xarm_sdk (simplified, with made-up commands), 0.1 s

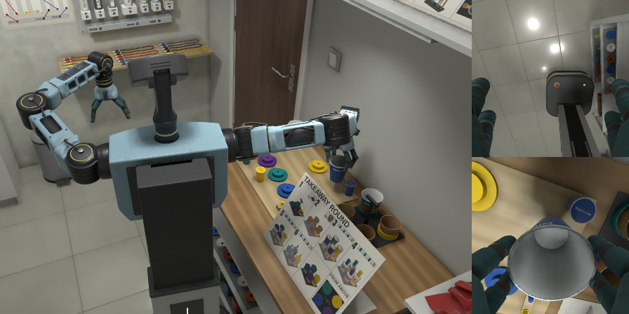R 253 -684 163, 1 -1 -100, -88 -47 0, 65, tips 19 -39 131, 19 42 131, -19 43 131, -19 -40 131. L 523 181 330, 0 0 -100, 0 -100 0, 112, tips 19 66 131, 19 -66 131, -19 -66 131, -19 66 131. Base. Camera -946 48 1207, 77 -19 -61, -23 -97 2
right.set_servo_cartesian([252.5, -684.0, 162.9, 179.9, -0.9, -62.1])
right.set_gripper_position(497)
right.move_thumb(18.7, -39.4, 131.4)
right.move_index(18.6, 42.2, 130.9)
right.move_middle(-18.6, 42.8, 131.2)
right.move_ring(-18.6, -40.1, 131.1)
left.set_servo_cartesian([523.4, 181.3, 329.7, -179.9, 0.1, 0.0])
left.set_gripper_position(850)
left.move_thumb(18.6, 66.1, 131.0)
left.move_index(18.6, -66.1, 131.0)
left.move_middle(-18.6, -66.1, 131.0)
left.move_ring(-18.6, 66.1, 131.0)
base.move(0.0, 0.0, 0.0)

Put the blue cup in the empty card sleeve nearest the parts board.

right.set_servo_cartesian([185.3, -669.9, 169.0, 180.1, -0.2, -68.4])
right.set_gripper_position(492)
right.move_thumb(18.7, -38.6, 131.4)
right.move_index(18.6, 41.9, 130.8)
right.move_middle(-18.6, 41.5, 131.0)
right.move_ring(-18.6, -39.4, 130.8)
left.set_servo_cartesian([523.6, 181.1, 329.7, -179.9, 0.1, 0.0])
base.move(0.1, 0.0, 0.0)
